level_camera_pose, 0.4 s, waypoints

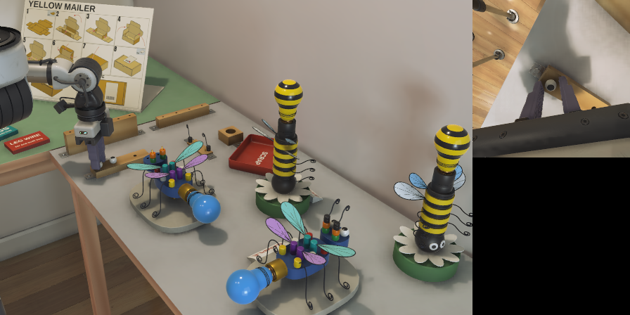R -336 698 1159, 1 100 -1, 14 1 99, 26. Base. Camera 1493, 0 51 86, 100 0 0
R416674540501600499514501599026 B500500500

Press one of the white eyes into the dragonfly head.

R416675540500600499514501599000
